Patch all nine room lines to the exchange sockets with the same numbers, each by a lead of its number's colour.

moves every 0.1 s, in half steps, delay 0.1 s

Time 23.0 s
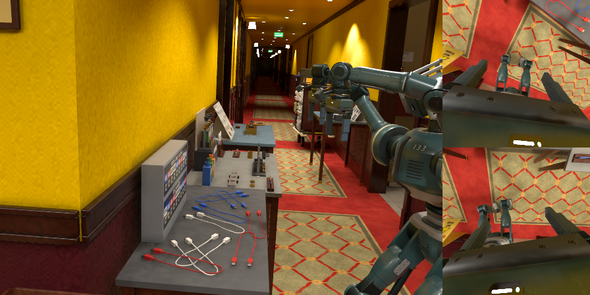C512 R603562696499600500483500599110e658532740 L596562594500600500483500599110e659520556

hold
R500496500 L500496500
R500484500e500484500 L500484500e500484500
R500466500e500466500 L500468500e500466500
R500454500e499456498 L500454500e500458500
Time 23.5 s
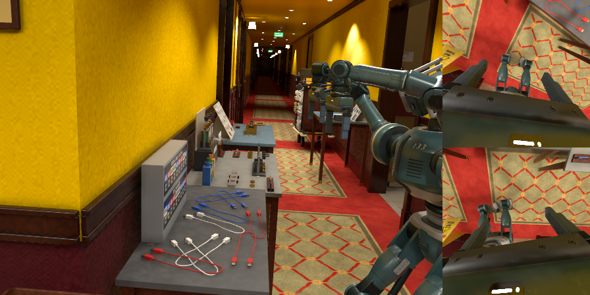C512 R603559696499600500483500599110e658531740 L596559594501600500483501599110e659519556

R500450500e501456498 L500450500e499458502
R500454500e499456498 L500454500e501458502
R500458500e500458500 L500458500e500458500
R500460500e500460500 L500460500e500458500
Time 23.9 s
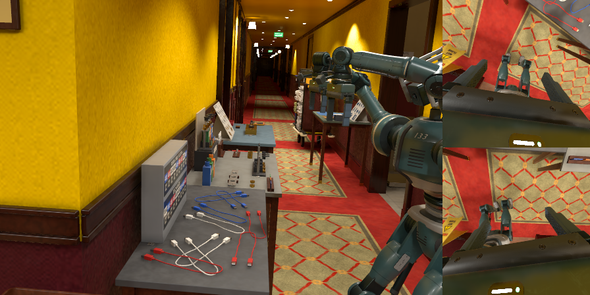C512 R603549696499600500483500599110e658521739 L596549594500600500483501599110e659510557

R500462500e500460500 L500460500e500460500
R500462500e500462500 L500462500e500462500
R500468500e501464502 L500468500e499462498
R500482500e499474504 L500482500e501470496
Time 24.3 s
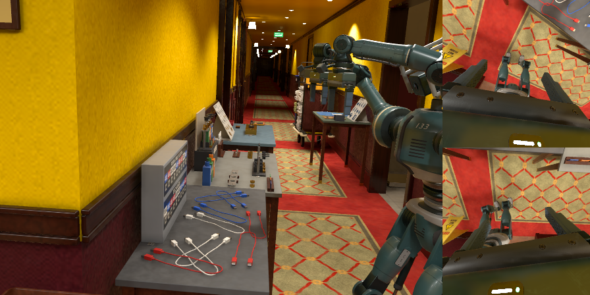C512 R603540696499600500483500599110e658512739 L596540594500600500483501599110e659501557

hold
hold
hold
hold
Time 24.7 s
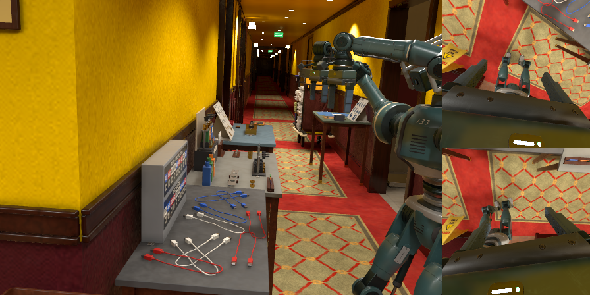C512 R603539696499600500483500599110e658509740 L596539594500600500483500599110e659497556

hold
B502499499
B508496496
B517491493
B526486490
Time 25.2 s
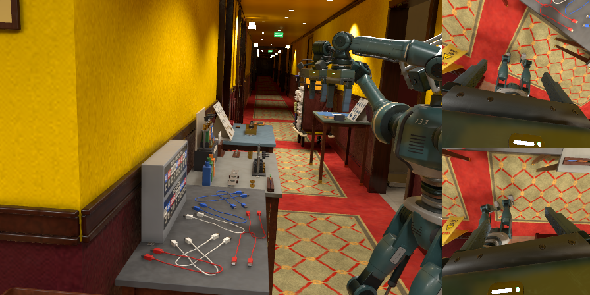C512 R601538697499600500484500599110e657509741 L594538595500600500484500599110e658497557

B534482486
B540479483
B546476481
B551473479
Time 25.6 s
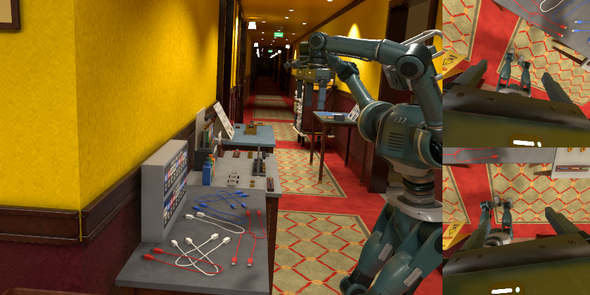C512 R587539708499600500488500599110e647509747 L575539606500600500488500599110e639497564

B554471477
B556469476
B559468475
B560468475
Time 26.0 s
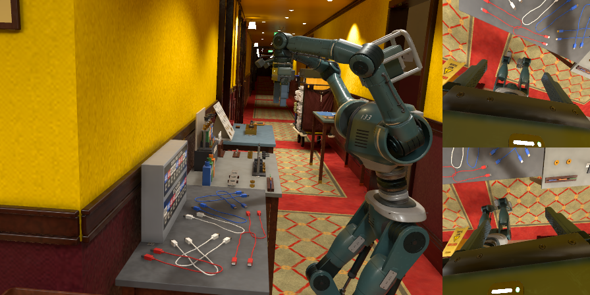C512 R566539725499600500496500600110e629509760 L547539625500600500496500600110e609497577

B558469475
B556470476
B553471477
B549474480
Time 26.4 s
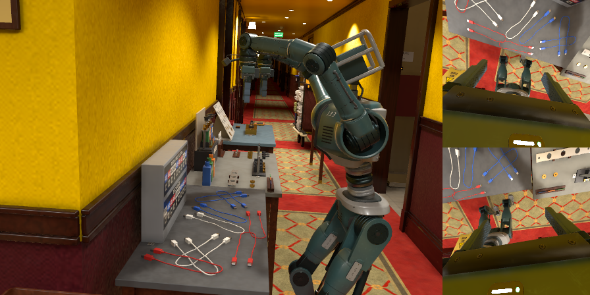C512 R546539745499600500503500600110e611509775 L519539647500600499503501600110e577497594

B544477482
B537480484
B530484487
B523488490
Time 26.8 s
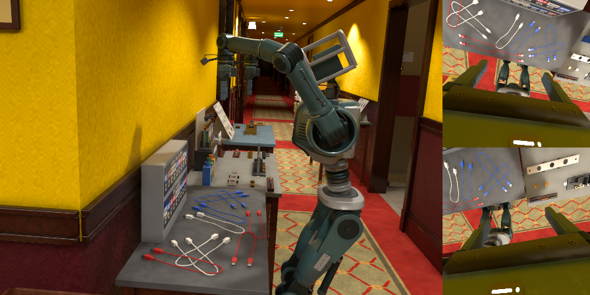C512 R532539760500600500509500600110e598509787 L500539663501600499509501600110e554497609

B515492494
B507496497
hold
hold
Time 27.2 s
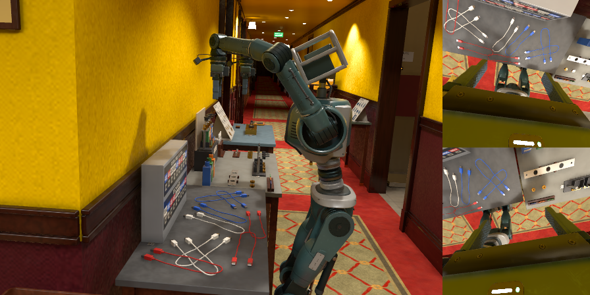C512 R528539765500600500510500599110e594509792 L494539669501600499510501599110e545497615

hold
hold
hold
hold
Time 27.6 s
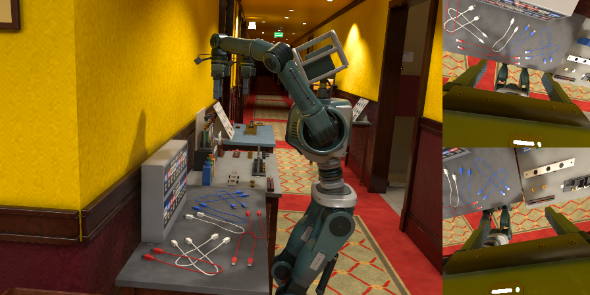C512 R528539765499600500510500599110e594508792 L495539669500600499510500599110e546497615

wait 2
R500502500498502501500
R499504498494506502500
R499508496490512501500
R498512492486518502500e510506508
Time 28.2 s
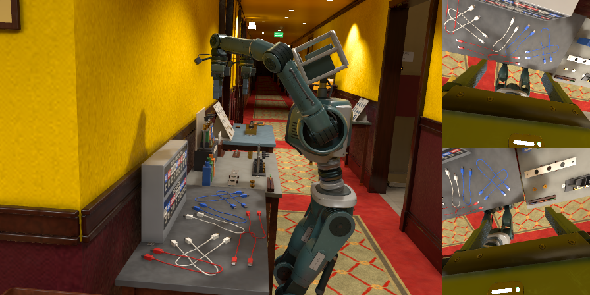C512 R528539765499600498512502599110e594509793 L495539669500600499510500599110e545497615

R497514490480524503500e517508508
R497514488476530503500e518512512
R494516485469534502500e516518514
R491516482465540499500e519520517
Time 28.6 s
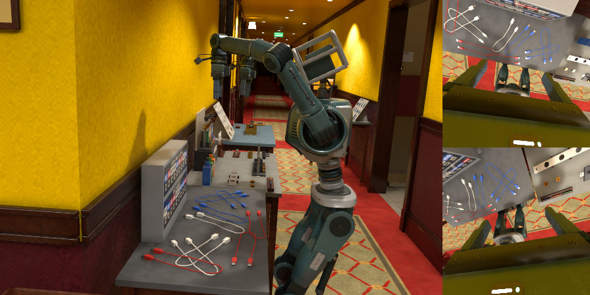C512 R528542763496599484530516594110e597511795 L495539669500600499510500599110e545497615

R490514478460546497500e522524519
R487512477455550494500e524528520
R485508475447552490500e522534521
R480502474441556483500e523538523
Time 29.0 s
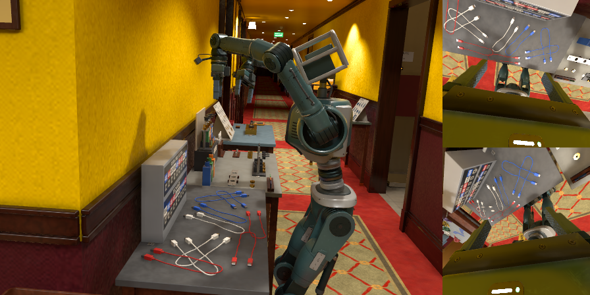C512 R525545757486588454563544564110e603518800 L495539669500600499510500599110e545497615

R476498473435560476500e523540523
R473494476432562471500e523544523
R468488482425562463500e521550523
R463484487419560456500e517554522
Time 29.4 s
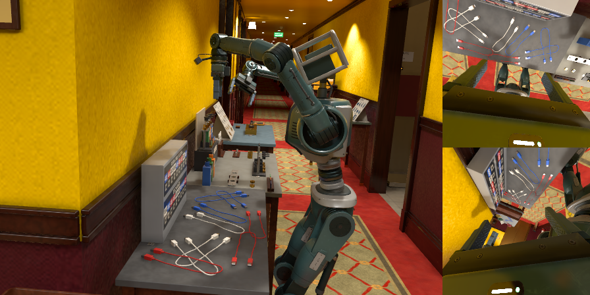C512 R520545752473564428587549511110e607525804 L495539669500600500510500599110e545497615

R459486493413558447500e514556521
R453488503408554438500e509556518
R449494510405548433500e500560516
R446504515401544426500e498564515
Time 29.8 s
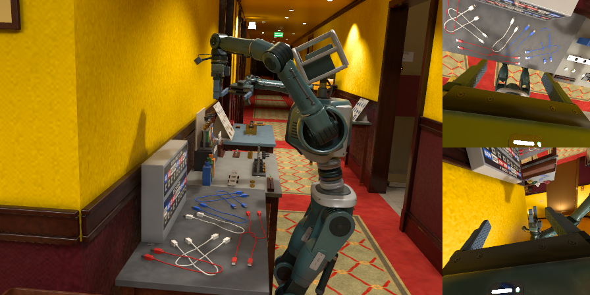C512 R511542751454523414588497453110e610537808 L495539669500600499510500599110e545497615

R443516518397538421500e495564514
R442534516396532417500e486560510
R443552512395526413500e484558509
R443570505393522407500
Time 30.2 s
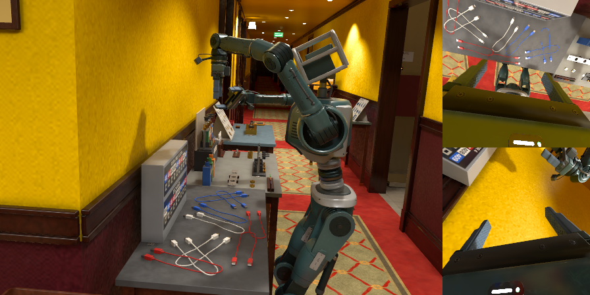C512 R497547755431490428538411476110e607555812 L495539669500600499510501599110e545497615

R444588499397522406500
R446604498408524407500e467550501
R452608499420528412500
R458608499434530419500
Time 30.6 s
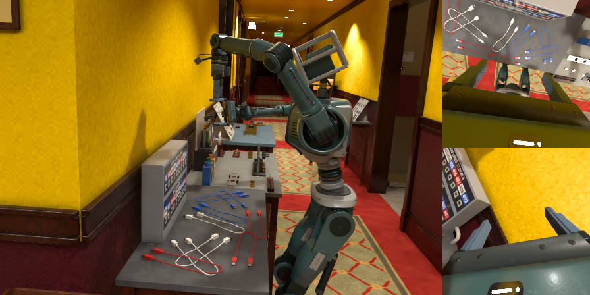C512 R486565755416495446479411540110e602564812 L495539669500600499510501599110e545497615

R470612496445532422500e457522495
R483608490455532427500e457514495
R496604487464532431500e457512493
R509598487471532433500e459506493
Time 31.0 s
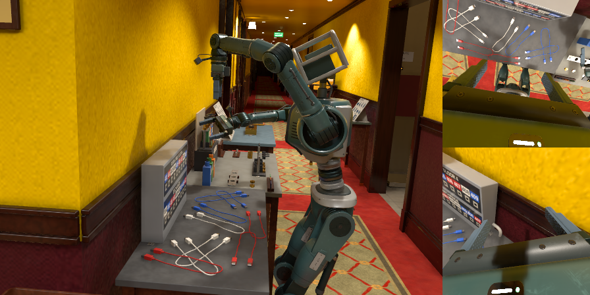C512 R479589754411527463455460580110e593569811 L494539669500600499510501599110e545497615

R519592486477530438500e461502492
R526582489484530442500e458496491
R533572493489530447500e460490490
R538562496495530452500e464490491
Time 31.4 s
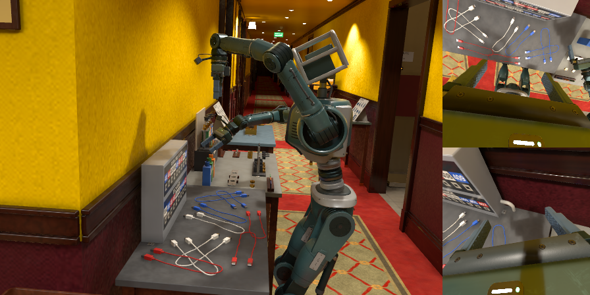C512 R482609751425561474466498594110e584570809 L495539669500600499510501599110e545497615

R539552500500528456500e466492491
R538542504504526462500e471488493
R538536508506524467500e476486494
R534526511507522471500e478484494
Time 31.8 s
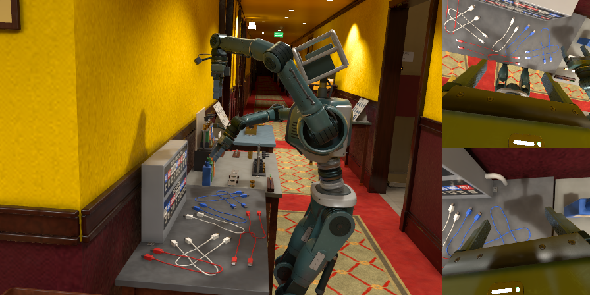C512 R490621751445583488489507599110e576567807 L495539669500600499510501599110e545497615

R532520512508520475500e479486493
R527514509507516481500e484490494
R521510509506512486500e488496495
R515506508506508490500e491492496
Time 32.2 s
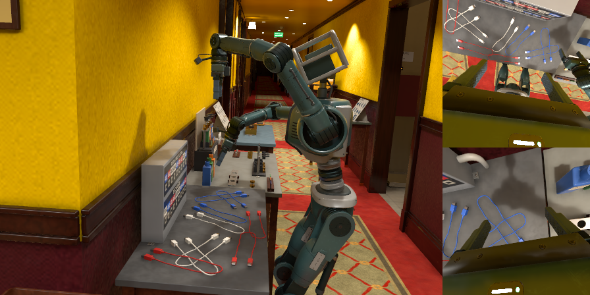C512 R498626753460592499505503600110e572565806 L495539669500600499510501599110e545497615

R510504506504506493500
hold
hold
R500500500
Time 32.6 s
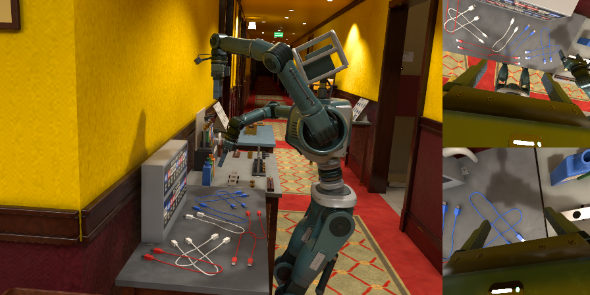C512 R500627754466594504510500600110e570564805 L495539669500600499510500599110e545497615

hold
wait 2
L502504506504498499500
L502510516512492497500
L504516528519486493500
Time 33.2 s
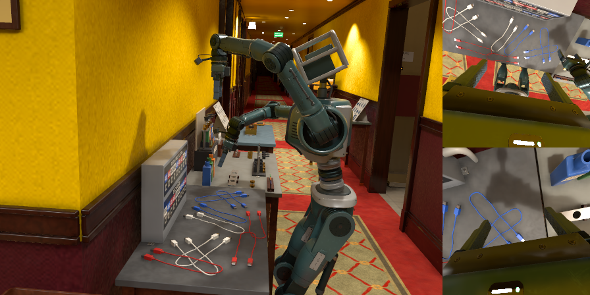C512 R500627754466594504510500600110e570564805 L495540670501600503508496600110e545497614

L506520538528482488500
L511520547534476482500
L514516556539468477500
L518512566545460469500
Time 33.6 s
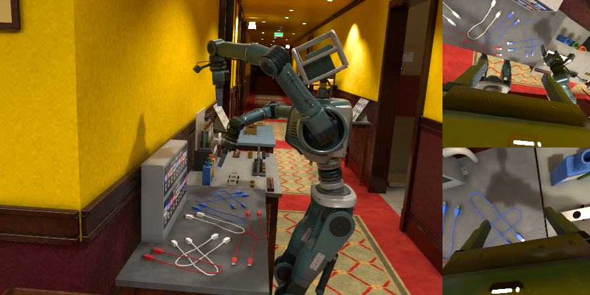C512 R500627754466594504510500600110e570564805 L497544681511595529487472595110e541501609

L519502567549452459500
L515488569551446451500
L510476566551440438500
L503464557552434425500
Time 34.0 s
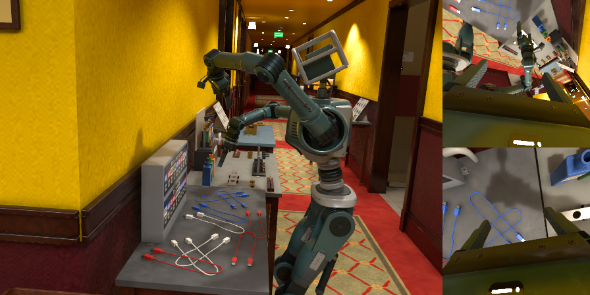C512 R500627754466594504510500600110e570564805 L501543694522574563445456571110e538506603

L489454544551432413500
L474448528549430401500
L457452510546432390500
L442464491544436382500
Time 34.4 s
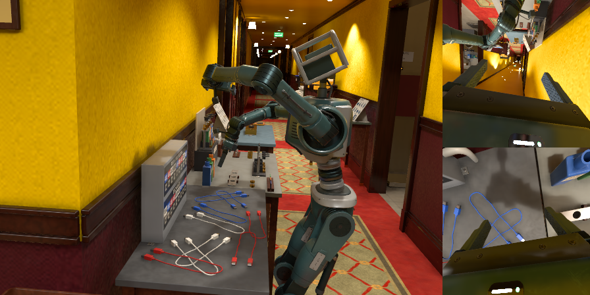C512 R500627754466594504510500600110e570564805 L497533703515530594401497516110e534515592

L430480472543438376500
L423504455541440372500e501560444
L424528444541444370500e503562445
L432554434538448369500e509556450
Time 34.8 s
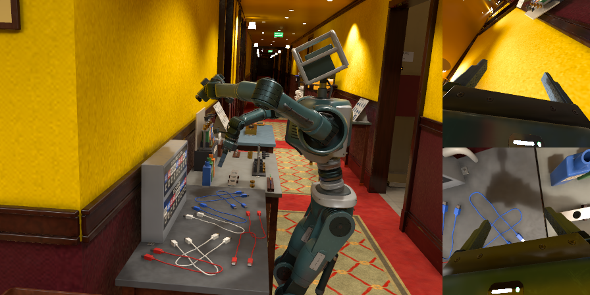C512 R500627754466594504510500600110e570564805 L482531696479500598443581488110e534526580

L445576430535450372500
L463594427534452376500
L483606430530454384500
L501610435525456394500
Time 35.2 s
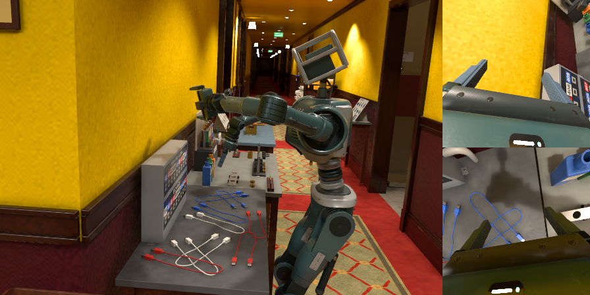C512 R500627754466594504510500600110e570564805 L471549680448513584537592509110e537538569

L519610441520458401500
L533600445517462412500
L542592451514466422500e522528475
L547580458510470431500e519524480
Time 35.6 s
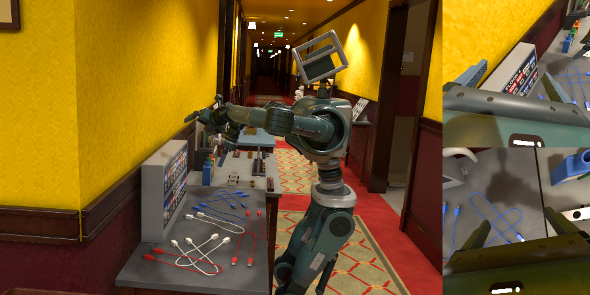C512 R500627754466594504510500600110e570564805 L476572667444542571581542540110e542545562

L545566467507474442500e516522483
L541552474504480455500
L532538481501486466500
L521524486500490477500
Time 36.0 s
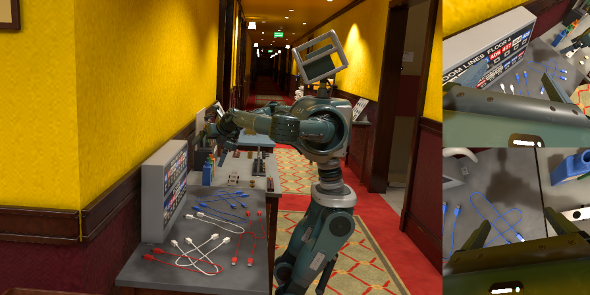C512 R500627754466594504510500600110e570563805 L486585660453561564583506556110e546550558

L511512495499496490500
hold
L500500500
hold
hold
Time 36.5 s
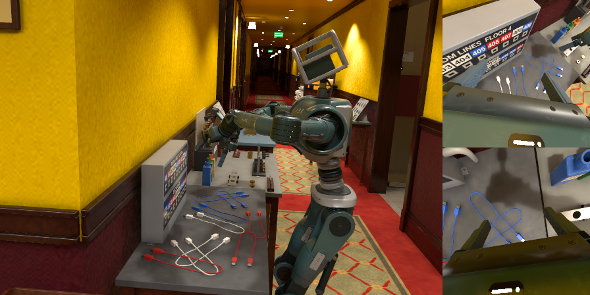C512 R500627754466594504510500600110e570564805 L488588658455564562581500559110e547551557

L493530498498492499460
L485564498493482496460
L481586499492478494460
L478596496492476492460
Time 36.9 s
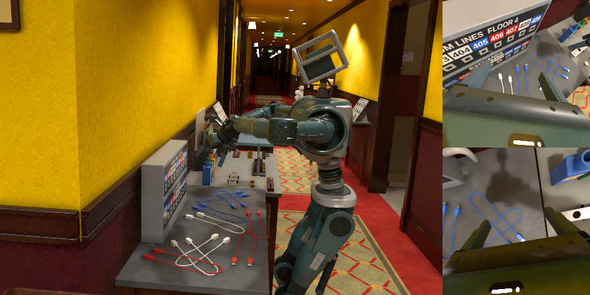C512 R500627754466594504510500600110e570564805 L486597658452567556576500565092e544552559

L480602495491474490460
L480604495491474490460
L479604498491474490460e463540537
L478602496493474489500e465538539
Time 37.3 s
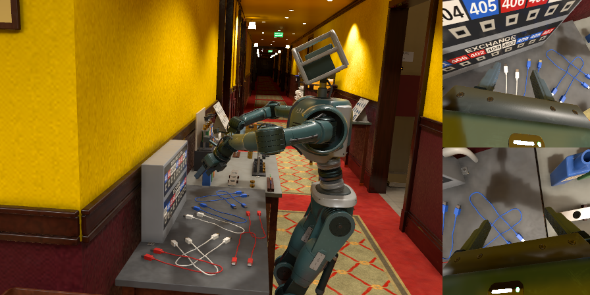C512 R500627754466594504510500600110e570563805 L481620657447574541562500579056e537561565

L480602495493474489500e469544540
L482598495493476489500e474548540
L485582498495480491500e479540537
L489566497496484493500
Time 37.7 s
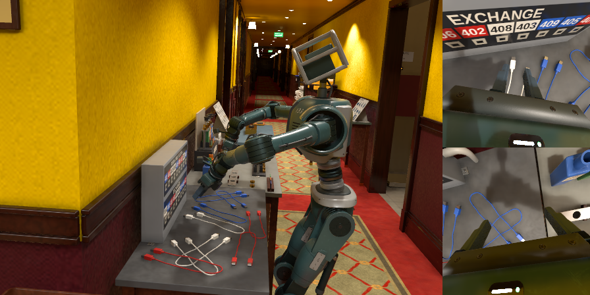C512 R500627754466594504510500600110e570563805 L477642657447581527546500589030e530570574

L495534497497490497500
L500510500
hold
hold
L493514504
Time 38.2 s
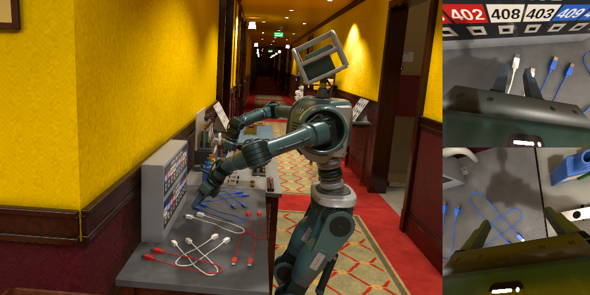C512 R500627754466594504510500600110e570564805 L476648657448582523540500592030e528575578

L485532506
L482542509501502498500
L482542509
L486538508499500498500
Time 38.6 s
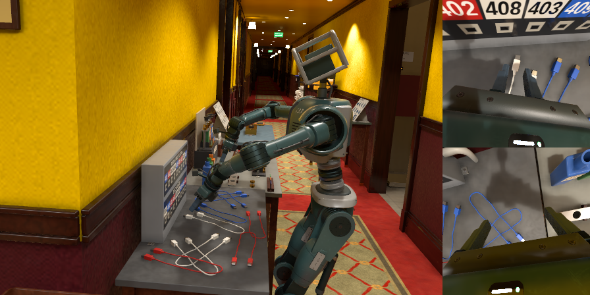C512 R500627754466594504510500600110e570564805 L473654658448582523540500591030e527578581

L487530506
L490522503
L494516502e496502509
hold
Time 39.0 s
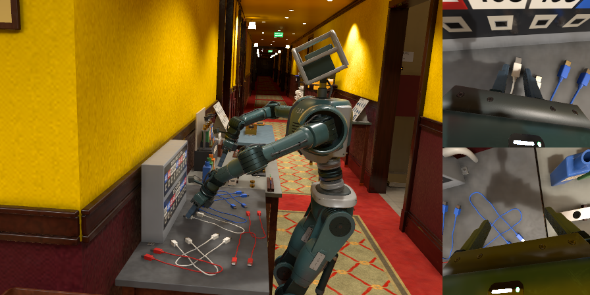C512 R500627754466594504510500600110e570563805 L470662659449583523540499591030e525582585

L498502501
hold
L500500500500500500470
hold
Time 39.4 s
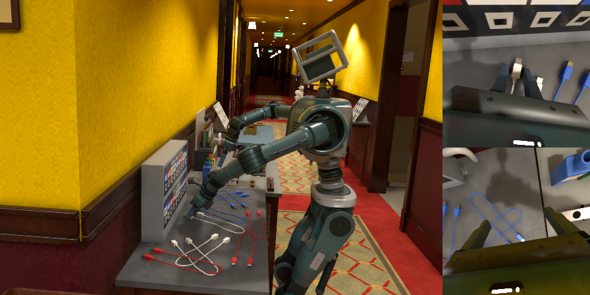C512 R500627754466594504510500600110e570563805 L470663659449583523540499591030e525582586

hold
hold
hold
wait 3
L504484499
